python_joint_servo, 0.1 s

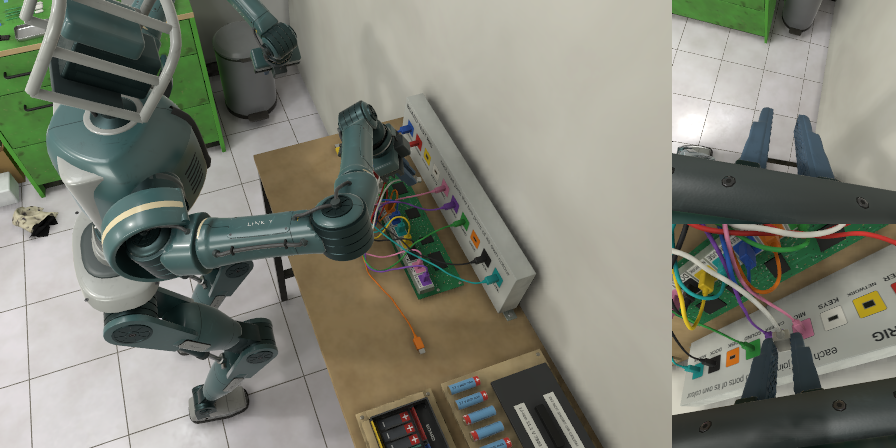R joints 106 25 -109 97 -112 77 -85, 568 -113 156, 54 -18 -82, 31 95 0, 15. L joints 127 47 -131 122 -90 99 -25, 380 324 158, 0 58 -82, 100 0 0, 23. Torso joints 342. Base. Camera 158 -799 1112, 19 53 -82, 94 -33 0
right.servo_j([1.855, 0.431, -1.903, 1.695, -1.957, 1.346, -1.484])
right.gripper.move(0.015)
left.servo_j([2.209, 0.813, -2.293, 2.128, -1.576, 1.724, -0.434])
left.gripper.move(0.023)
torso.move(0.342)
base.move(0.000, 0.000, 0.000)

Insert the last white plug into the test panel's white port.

right.servo_j([1.802, 0.349, -1.898, 1.595, -1.989, 1.241, -1.612])
right.gripper.move(0.000)
